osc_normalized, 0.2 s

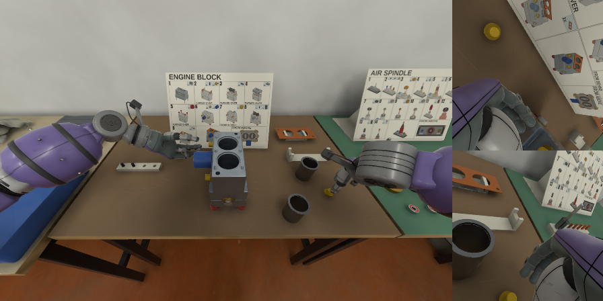R 436 -341 865, 0 0 -100, 71 -71 0, 35, tips 15 22 125, 24 72 125, 6 72 125, -10 40 66. L 537 96 940, 1 -100 0, -26 0 97, 38, tips 15 -20 124, 24 -73 125, 6 -74 125, -10 -40 66. Base. Head 0 45. Camera 182 0 1265, 71 0 -71, 0 -100 0

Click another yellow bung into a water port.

[0.006, 0.007, -0.099, 0.000, 0.000, 0.000, 0.27, 0.000, 0.000, 0.000, 0.000, 0.000, 0.000, 0.000, 0.000, 0.000, 0.000, 0.000, 0.000, 0.000, 0.000, 0.000, 0.000, 0.000, 0.000, 0.21, 0.000, 0.000, 0.000, 0.000, 0.000, 0.000, 0.000, 0.000, 0.000, 0.000, 0.000, 0.000, 0.000, 0.000, 0.000, 0.000, 0.000]
